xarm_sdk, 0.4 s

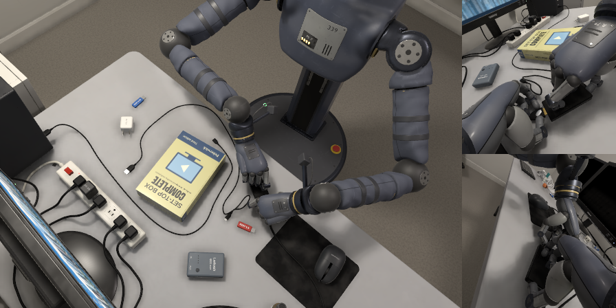R 487 70 6, 10 16 -98, 48 86 19, 36, tips 17 11 109, 15 79 110, 7 43 74, -10 40 66, -22 39 59. L 534 127 3, -23 -26 -94, -78 63 1, 7, tips 17 -32 107, 18 -62 109, 6 -45 62, -10 -44 56, -22 -42 51. Base. Camera 956 232 1028, -42 -23 -88, -59 80 7
right.set_servo_cartesian([487.2, 69.6, 6.0, 169.1, 0.2, 150.6])
right.set_gripper_position(315)
right.move_thumb(17.4, 10.8, 109.4)
right.move_index(15.4, 79.4, 109.6)
right.move_middle(6.5, 43.4, 74.2)
right.move_ring(-9.7, 39.8, 66.2)
right.move_little(-21.6, 39.2, 59.5)
left.set_servo_cartesian([533.8, 127.1, 3.1, 179.1, -20.5, -128.7])
left.set_gripper_position(58)
left.move_thumb(16.5, -32.3, 107.1)
left.move_index(17.7, -62.1, 109.1)
left.move_middle(6.2, -45.5, 62.1)
left.move_ring(-9.8, -43.6, 55.7)
left.move_little(-22.3, -41.6, 51.0)
base.move(0.0, 0.0, 0.0)

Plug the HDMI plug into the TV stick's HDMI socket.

right.set_servo_cartesian([489.8, 73.6, -4.2, 170.0, 0.0, 150.6])
right.set_gripper_position(180)
right.move_thumb(17.6, 23.1, 105.4)
right.move_index(15.4, 73.5, 111.5)
right.move_middle(6.5, 43.4, 74.3)
right.move_ring(-9.7, 40.0, 66.1)
right.move_little(-21.1, 39.3, 60.0)
left.set_servo_cartesian([525.9, 118.5, -1.5, 178.0, -21.2, -124.8])
left.set_gripper_position(0)
left.move_thumb(20.6, -58.3, 89.1)
left.move_index(23.7, -34.1, 89.1)
left.move_middle(6.2, -45.5, 62.5)
left.move_ring(-9.9, -43.8, 55.4)
left.move_little(-22.0, -41.6, 51.0)
base.move(0.1, 0.0, 0.0)
